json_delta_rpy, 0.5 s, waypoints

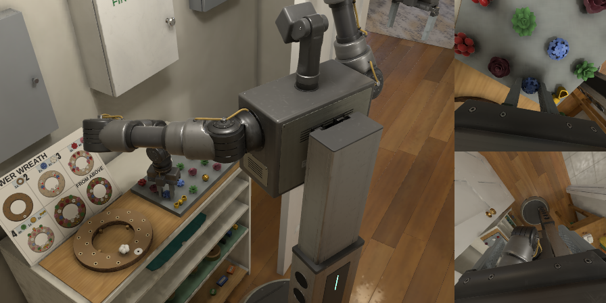R 30 -372 1486, 2 11 -99, -100 -7 -3, 110. L 411 316 891, 0 0 -100, -73 -68 0, 33. Base. Camera -736 764 2031, 67 -42 -62, -55 -83 -3

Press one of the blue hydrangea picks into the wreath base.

{"right": {"position": {"x": -0.2, "y": 0.0, "z": 0.1}}, "left": {"position": {"x": -14.1, "y": 48.7, "z": 65.7}, "grip": 0.00}, "base": {"forward": -0.1, "left": 0.0, "turn_left": 0.0}}
